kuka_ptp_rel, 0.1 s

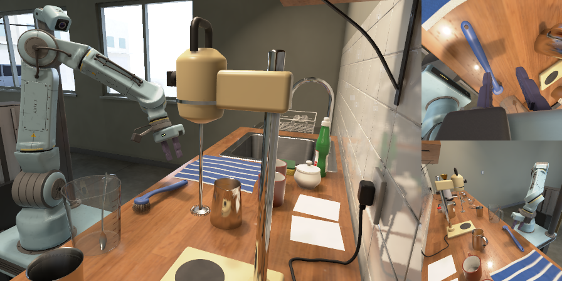R joints 74 -4 111 120 -32 53 -41, 396 205 120, 37 -8 -93, 90 -23 38, 37. Torso joints 429. Camera 829 -517 396, -36 90 -26, 92 38 2

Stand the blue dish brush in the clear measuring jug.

PTP_REL {A1 3.05, A2 -3.30, A3 1.52, A4 -1.04, A5 3.36, A6 2.49, A7 -5.46}
GRIP(42.2)
